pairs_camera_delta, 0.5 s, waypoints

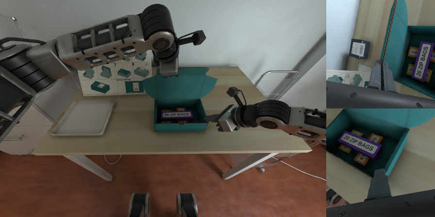R 191 42 487, -43 13 89, 76 -49 43, 0. L 44 -147 432, 26 5 96, 1 100 -6, 2. Base. Head 0 48. Camera 1216, 0 -67 -74

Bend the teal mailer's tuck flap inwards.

R: position x=+1 y=+6 z=+6 rotation rx=-1.2 ry=+0.7 rz=-0.1 grip=+1 | L: position x=-1 y=+31 z=+13 rotation rx=+38.6 ry=-0.2 rz=+0.9 grip=-2 | base forward=+0 left=+0 turn_left=+0.0
